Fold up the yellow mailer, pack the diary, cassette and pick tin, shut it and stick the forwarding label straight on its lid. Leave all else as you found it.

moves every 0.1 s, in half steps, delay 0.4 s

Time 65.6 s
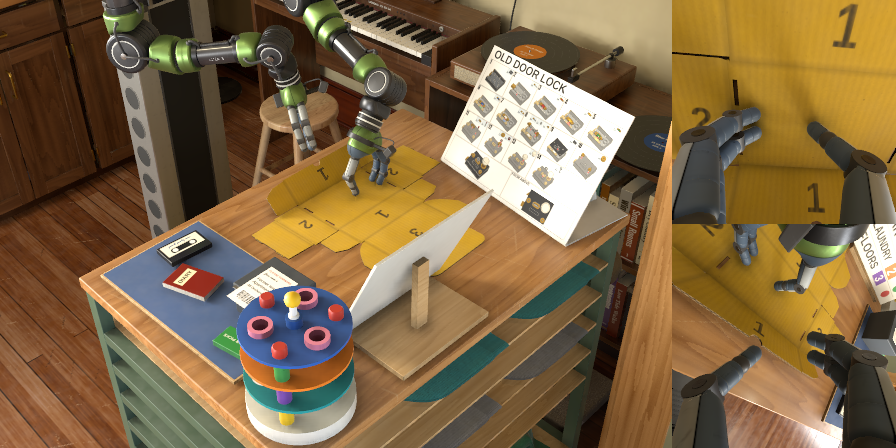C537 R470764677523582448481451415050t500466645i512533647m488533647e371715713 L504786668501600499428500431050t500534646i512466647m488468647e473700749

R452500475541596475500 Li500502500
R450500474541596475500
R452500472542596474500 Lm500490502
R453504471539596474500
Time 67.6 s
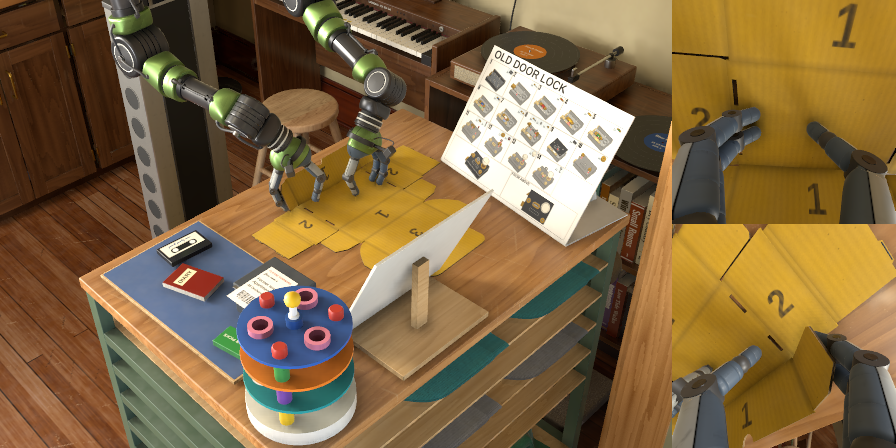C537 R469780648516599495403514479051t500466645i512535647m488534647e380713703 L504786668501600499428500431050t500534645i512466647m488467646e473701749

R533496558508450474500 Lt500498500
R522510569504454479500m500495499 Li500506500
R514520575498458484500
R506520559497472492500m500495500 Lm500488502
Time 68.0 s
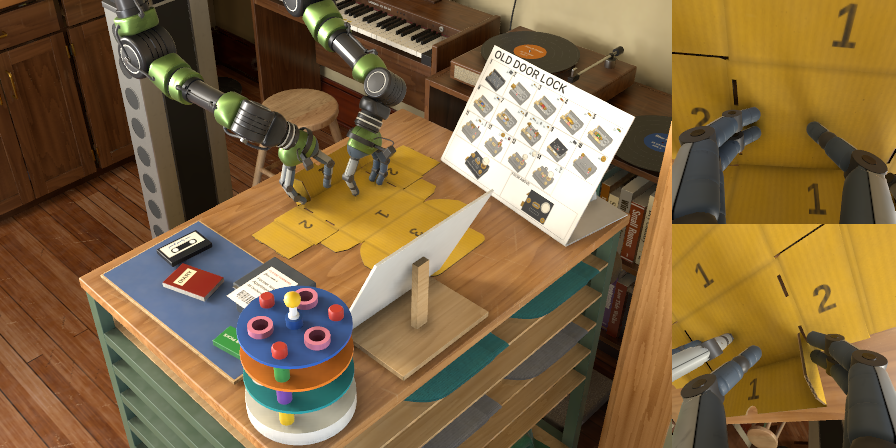C537 R476776653526596506416526452051t500466645i512533647m488536647e384712698 L504786668501600499428500431050t500534645i512466647m488467646e473701749

R503512534
R500498492501504501500
R498486459506520506500m500499500
R495480442504530510500
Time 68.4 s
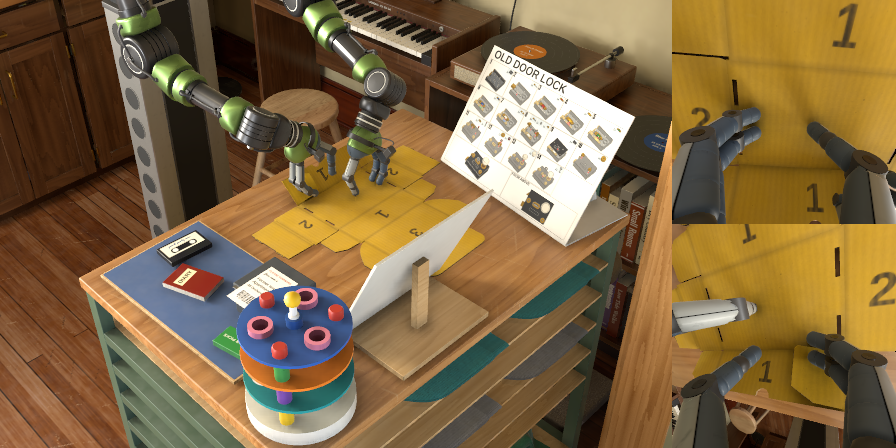C537 R479778663533593514432534435049t500466645i512533647m488532646e385712699 L504786668501600499428500431050t500534645i512466647m488467646e473701749

R489480445500534514500m500501500
R478470462497532514500m500502500 Li500506500
R469456481496530516500m500503500
R460440503497522511500
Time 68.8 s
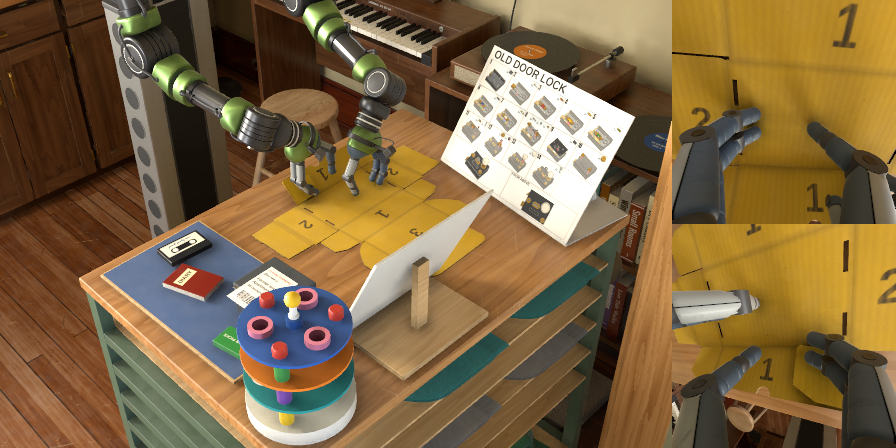C537 R478777660533594513428534439048t500466645i512533647m488530646e385711698 L504786668501600499428500431050t500534645i512466647m488467646e473701749

R458430520497516509500 Lm500487502
R468444522 Lt500497501m500487503
R482466516
Li500506500
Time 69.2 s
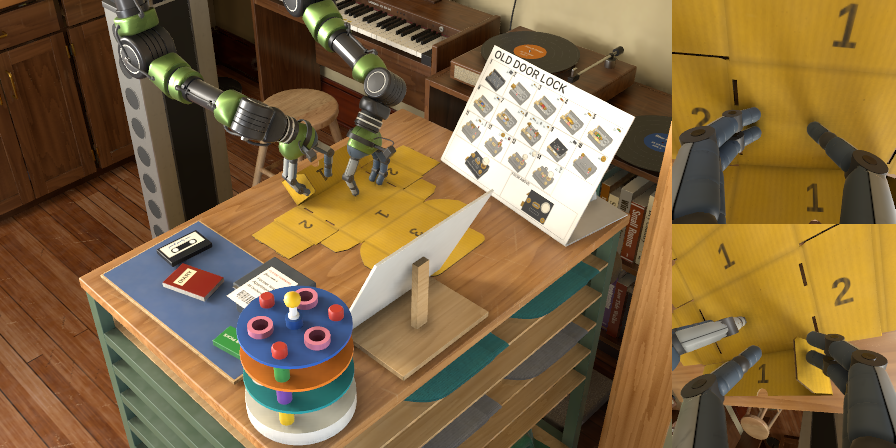C537 R474771655527596507417527452049t500466645i512533647m488532646e381712701 L504786668501600499428500431050t500534645i512466647m488467646e473701749

hold
Li500502500
R501500501 Li500501500
Lt500498500i500499500m500487502
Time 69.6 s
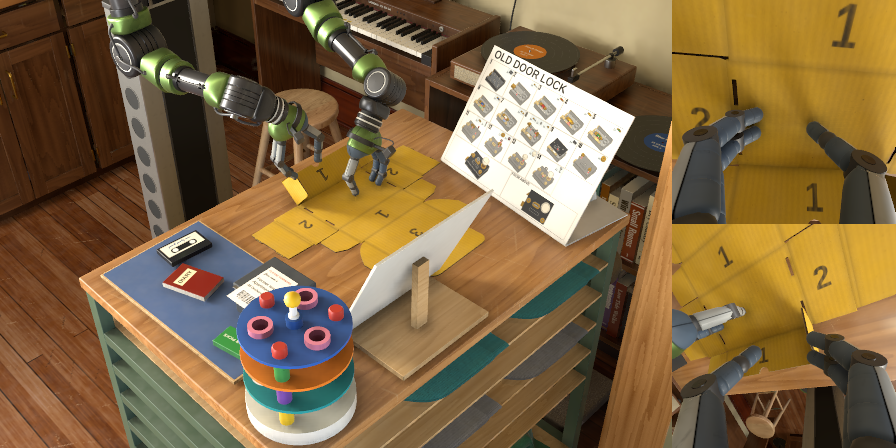C537 R469764658525597505414525455050t500466645i512533647m488533646e377714705 L504786668501600499428500431048t500534646i512470647m488467647e473700749

hold
R500498506493490501500t500505500i500495500m500495500 Li500498500
R495496517482468504500 Lt500499500i500497500
R490494530468446507500t500505500i500495500 Li500497500
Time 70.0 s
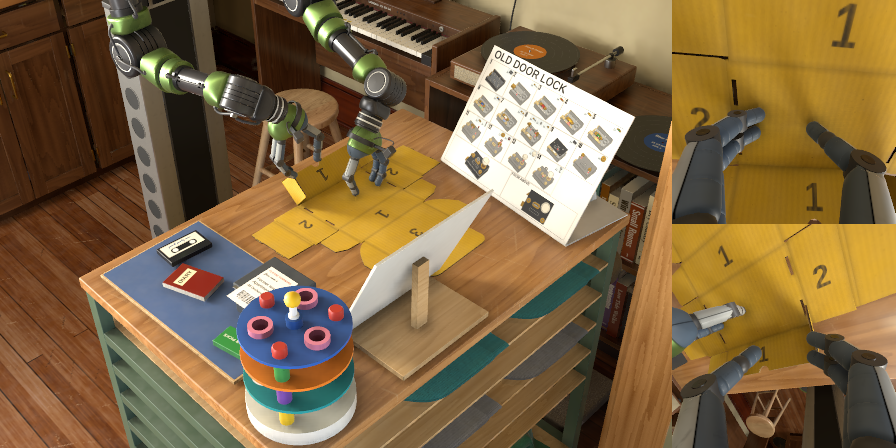C537 R469764658525597506414525455050t500466645i512533647m488533646e377714705 L504786668501600499428500431047t500534646i512471647m488467647e473700749

R488492538459432510500t500505500i500495500m500496500 Li500496500
R488492541456428510500t500505500i500495500m500496500
R486492540456426510500t500502499i500498499m500499500 Li500497501m500488503
R485494541456426510500t500508498i500494498m500494499 Li500497501
R486496540455426512500t500501500i500499500m500499500 Lt500500501
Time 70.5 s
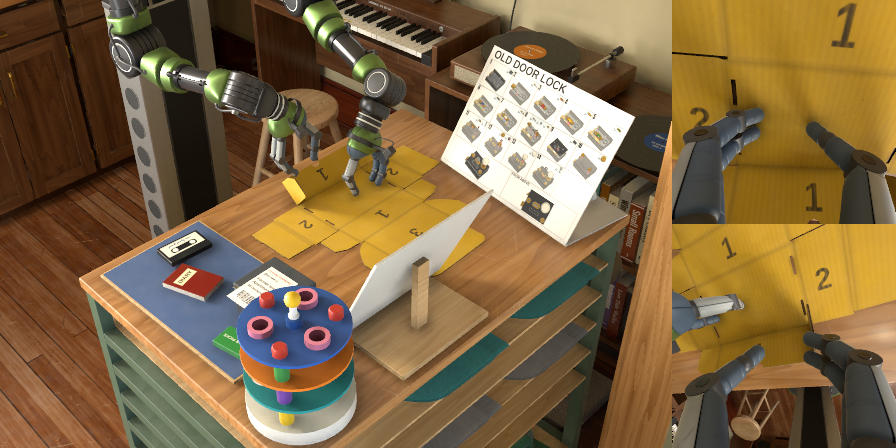C537 R468763660523597499424517438040t500471646i512528647m488528646e377714706 L504786668501600499428500431048t500533645i512469646m488466646e473700749

R491498541455426512500t500504500i500497500m500497500
R493504541455426512500t500497501i500502501m500500501
R500510542456426513500
R506520542456426513500 Li500497501
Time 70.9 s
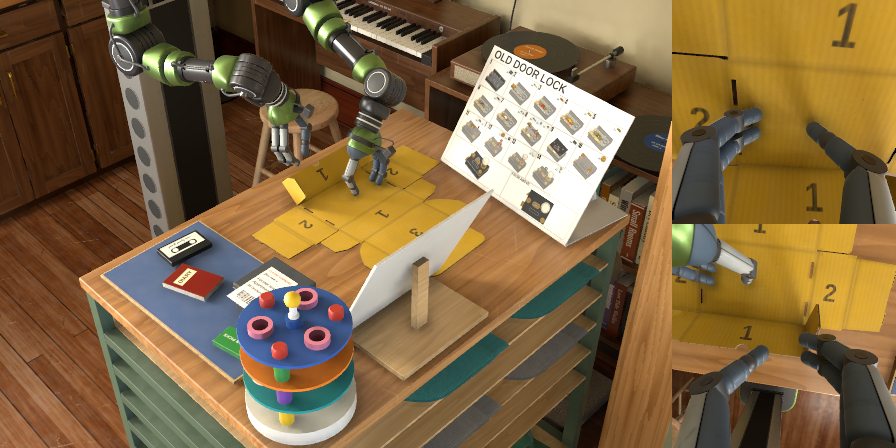C537 R466762666521596483455494411028t500478644i512522646m488524646e375714709 L504786668501600500428500431049t500534645i512468646m488467646e473700748

R513526541456426510500
R515532542456426510500
R519538541456426510500 Li500496501
R523542539455426512500 Li500496500
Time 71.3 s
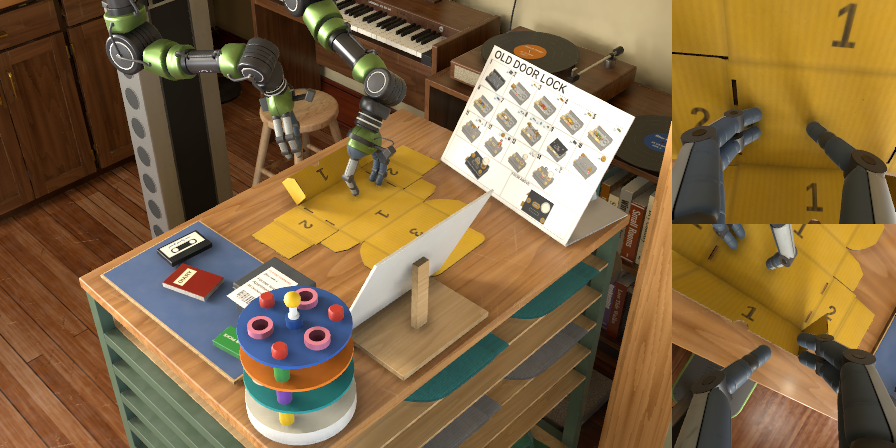C537 R465763672525592468494469405030t500476645i512523646m488523647e373714711 L504786668501600499428500431049t500534646i512468647m488467647e473700749

R526548528461434512500
R531554511470450507500
R535558493482468504500
R535560478 Lt500500501
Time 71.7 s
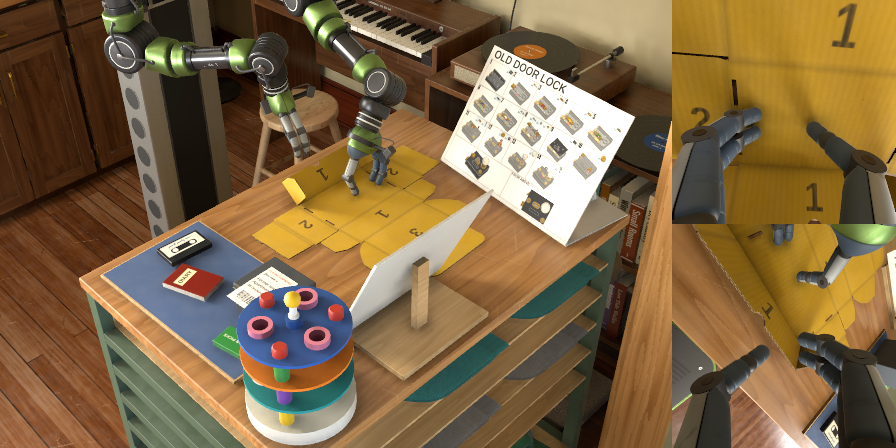C537 R467768678535584459533448421031t500475645i512524647m488524647e371715713 L504786668501600499428500431049t500534646i512468647m488467647e473700749

R529550476
R521532481 Li500500501
Li500501500
Lt500501500
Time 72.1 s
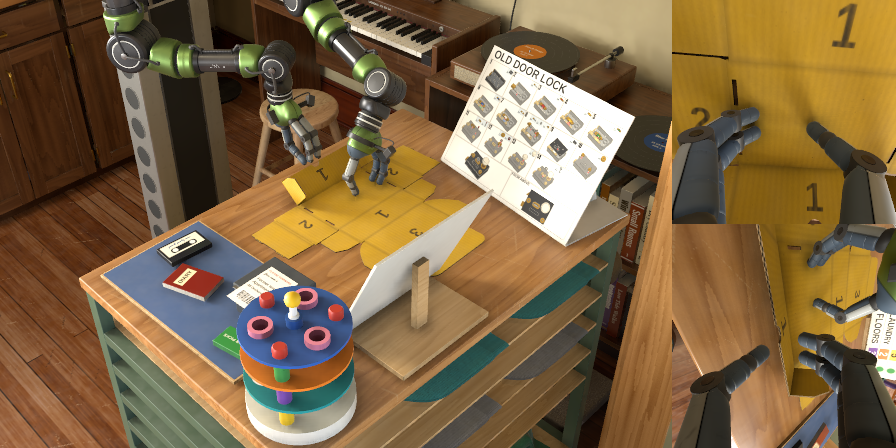C537 R472776680543579456554438443031t500475645i512524647m488523647e375714712 L504786668501600499428500431051t500534646i512465647m488467647e473700749

Li500501500
Li500502500
Lm500486502
hold
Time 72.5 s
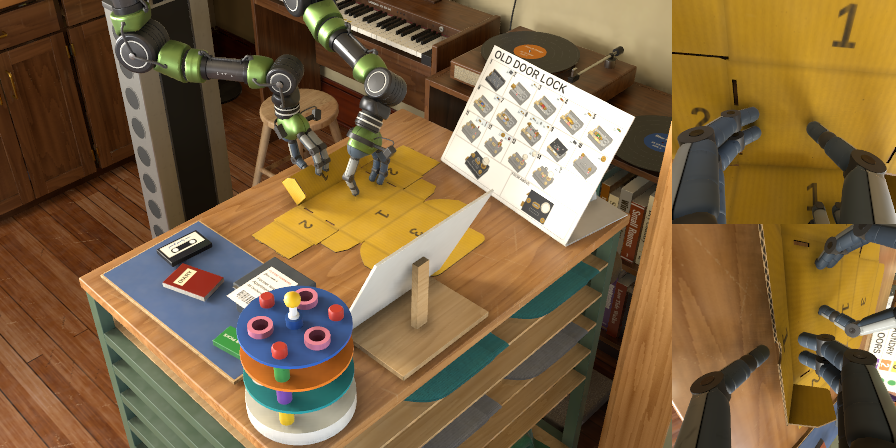C537 R475781677544579456555438444031t500475645i512524647m488523647e378714712 L504786668501600499428500431051t500534646i512465647m488467647e473700749

R500500503 Li500502500
R501502504 Li500503500
Lt500500501m500485502
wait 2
R500500500t500503500i500497500m500496500 Li500504500
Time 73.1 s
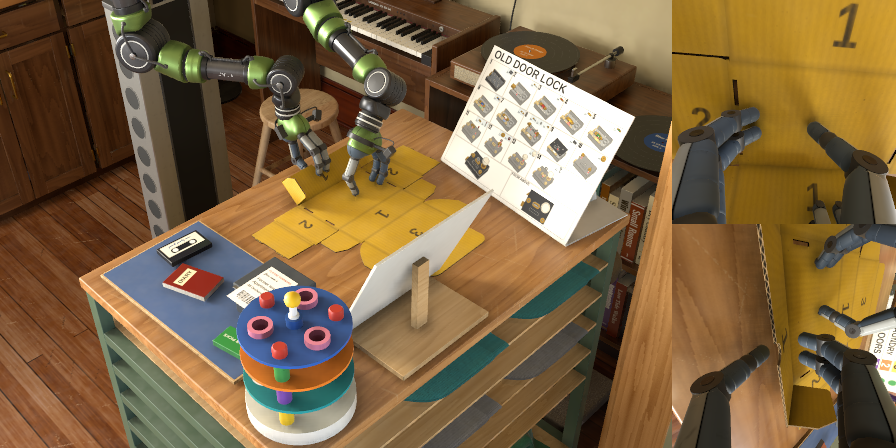C537 R475781677544579456555438444031t500475645i512524647m488523647e378714712 L504786668501600499428500431051t500535645i512465647m488468646e473700749

Rt500505500i500495500m500494500 Lt500499500
Ri500495500 Lm500485502
Rt500505500i500495500m500494500 Li500505500
Rt500505500i500495500m500494500 Lt500499501
Rt500505500i500495500m500494500 Lm500484503
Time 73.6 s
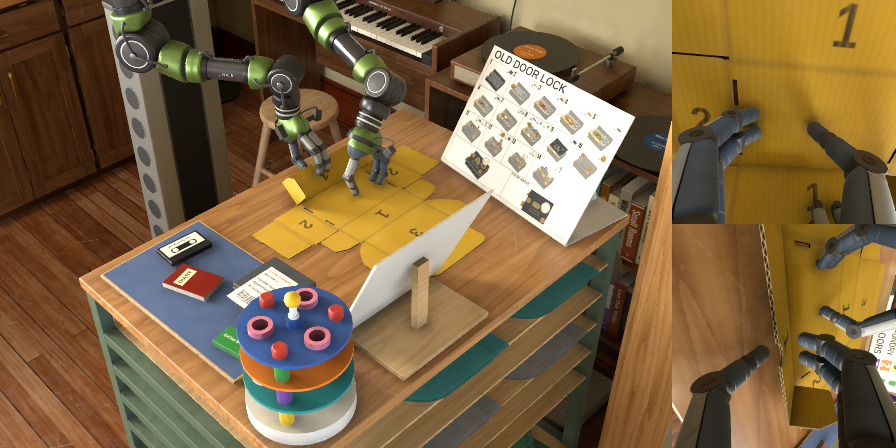C537 R475781677544579456555438444028t500477645i512523647m488522647e378714712 L504786668501600499428500431051t500534645i512465647m488468646e473700749

Rt500505500i500495500m500494500
Rt500505500i500495500m500494500
Rt500505500i500495500m500494500 Lm500484502
Rt500505500i500495500m500494500
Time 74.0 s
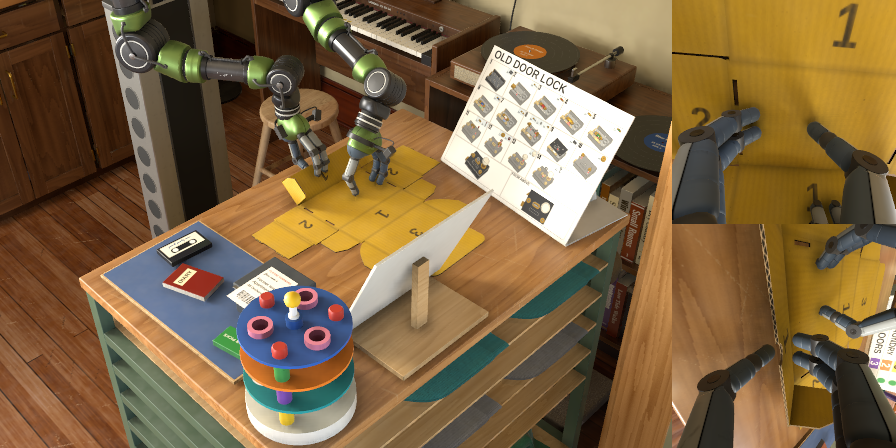C537 R475781677544579456555438444015t500483645i512516647m488515647e378714712 L504786668501600499428500431050t500534645i512466647m488467646e473700749

Rt500505500i500495500m500499499
Rt500499500i500495500 Li500501500
Rt500502499i500499499m500496498
Rt500506497i500496498m500492498
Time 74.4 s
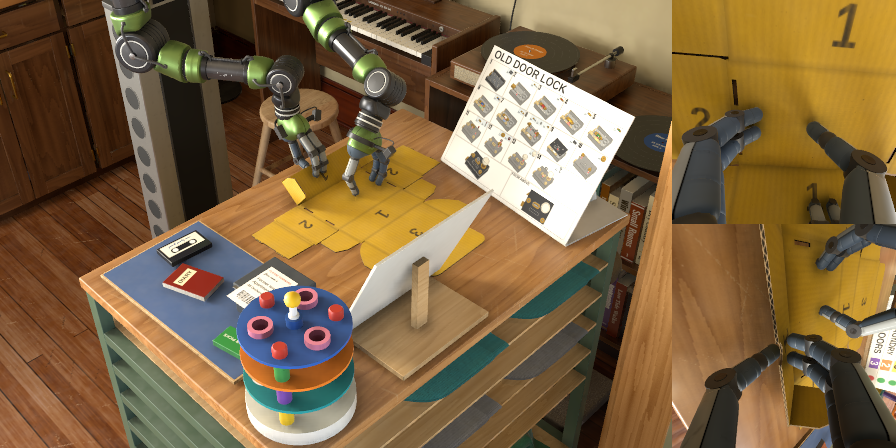C537 R475781677544579456555438444004t500489645i512511647m488508647e378714712 L504786668501600499428500431049t500534646i512469647m488467646e473700749

Rt500511495i500494497m500490497 Li500500501
Rt500511495i500493497
Rm500491496 Li500499500
hold
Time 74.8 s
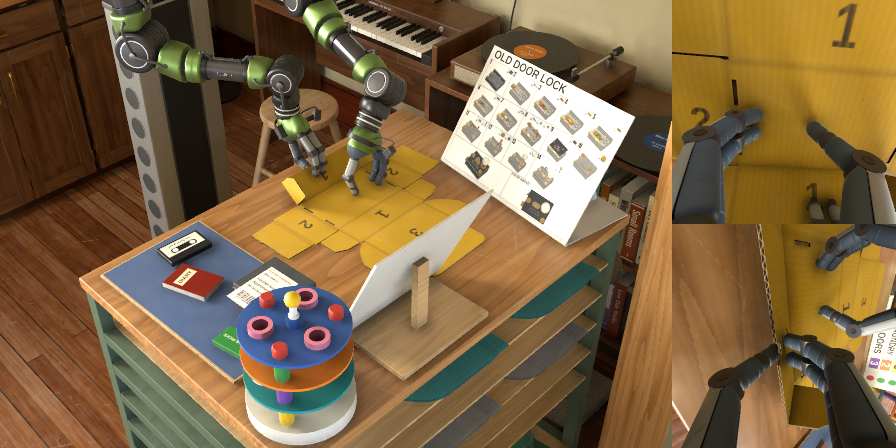C537 R475781677544579456555438444000t500490645i512508646m488507647e378714712 L504786668501600499428500431049t500534646i512469647m488467646e473700749

Lm500484502
L496524516t500501500i500499500
L496514513i500498500
L494506511
L493498510
L493490507
L494484503
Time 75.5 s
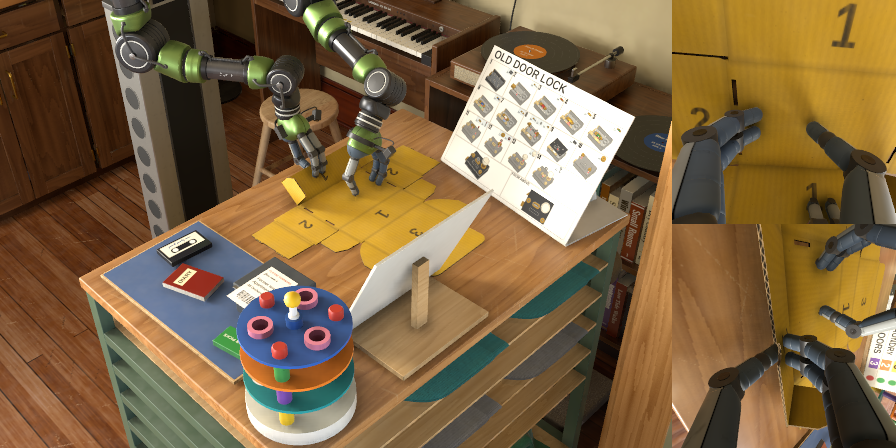C537 R475781677544579456555438444000t500491645i512507646m488507647e378714712 L504786668501600499428500431049t500534645i512468646m488467646e473701749

L497482500m500496500
R497500503 Lm500510499
R486500511 Lm500514498
R475500523
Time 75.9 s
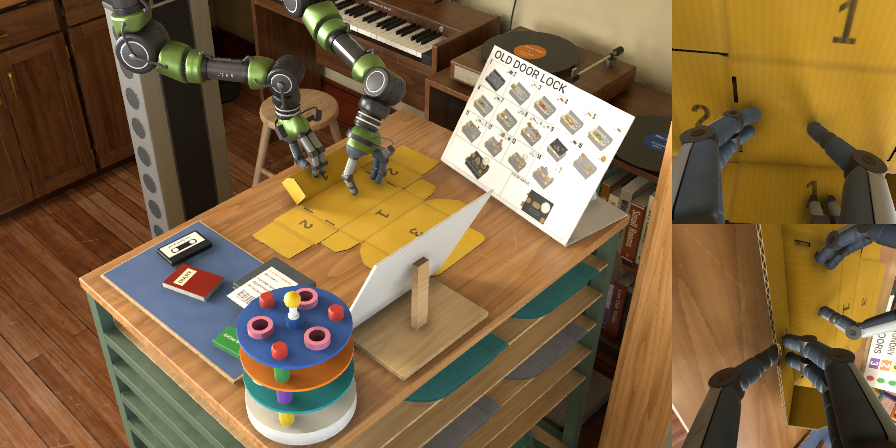C537 R475781677543579456555438444000t500491645i512507646m488507647e378714712 L504785669501600500428501431057t500534646i512467646m488454649e472702750

R465500530500502500500 Lm500506499
R459500536
R458500537
R459500536500502500500 Lm500501500
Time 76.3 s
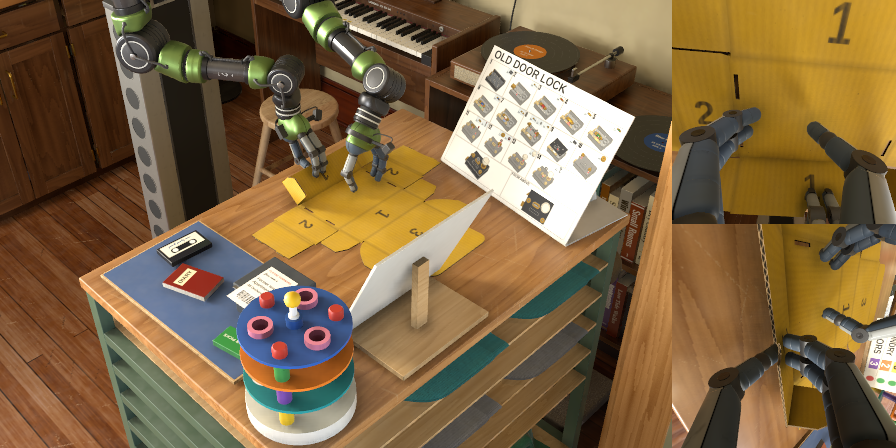C537 R475781678543579456555438444000t500491645i512507646m488507647e376714712 L504783668500600500428500431052t500534646i512467646m488463647e472702751

R471500527 L499504501
L499512501
L497520503
L497524506
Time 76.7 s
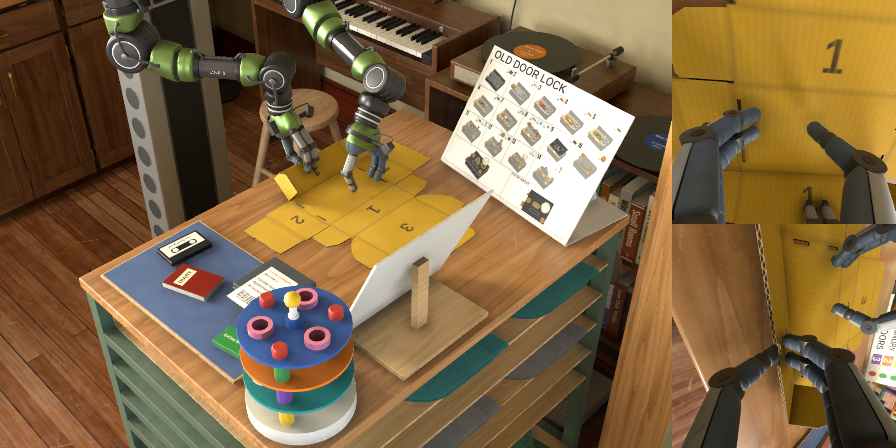C537 R469781683543579456555438444000t500491645i512507646m488507647e369715714 L503783668500600500428500431051t500534646i512467646m488466647e472702751

L496528507
L496528507
L497530509
L497530509
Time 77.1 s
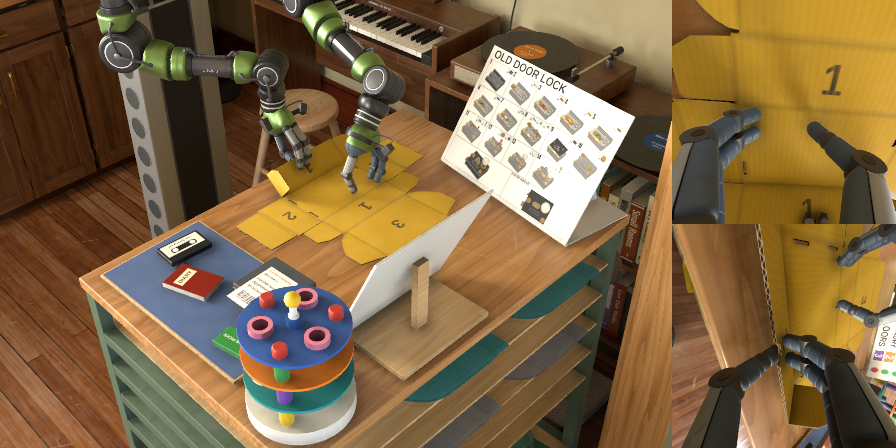C537 R466781686543579455554438443000t500491645i512507646m488507647e367715714 L503785668500600500428500431050t500534646i512467646m488467647e472701750

Li500501501m500501501
Li500500501m500500501
Lt500496500i500503501m500502501
Lt500494499i500504500m500504500
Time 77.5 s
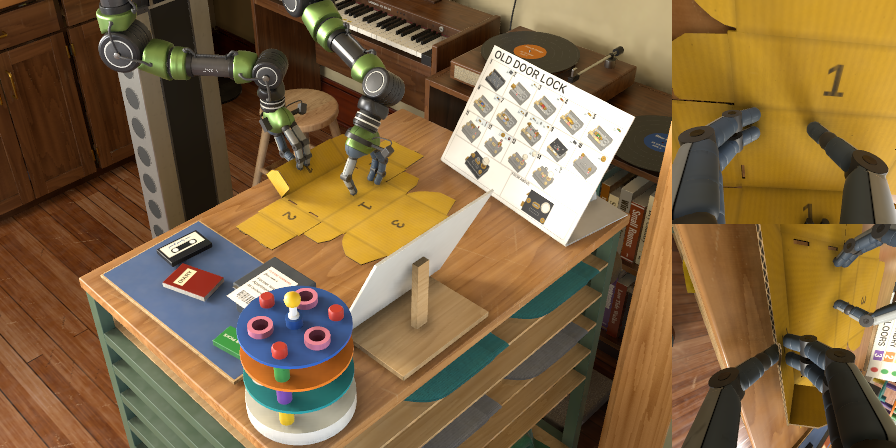C537 R466781686543578455554438444000t500491645i512507646m488507647e367715714 L503786668501600499428500431051t500534645i512467646m488466646e473701749

Rt500506497i500496498m500495498
Rt500501500i500499500m500499500
Rt500499500i500501500m500501500 Lt500493500i500505500m500505500
Rt500497500i500503500m500502500
Rt500496500i500504500m500504500
Rt500494500i500506500m500508500
R501500499m500507499
Ri500504500m500504499
